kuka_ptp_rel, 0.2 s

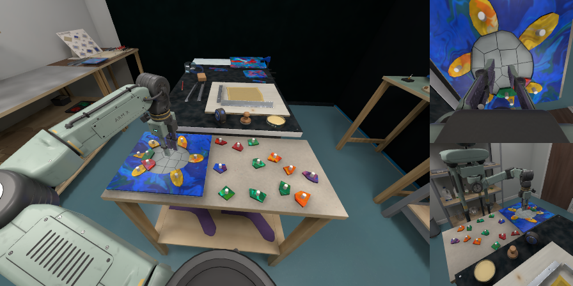R joints -80 103 79 103 -105 -98 80, 658 221 74, 0 0 -100, -96 26 0, 26. Torso joints 619. Base. Camera 239 7 496, 74 6 -67, 9 -100 0

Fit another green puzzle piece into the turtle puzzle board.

PTP_REL {A1 6.46, A2 1.16, A3 0.84, A4 -0.03, A5 -0.90, A6 1.07, A7 -6.34}
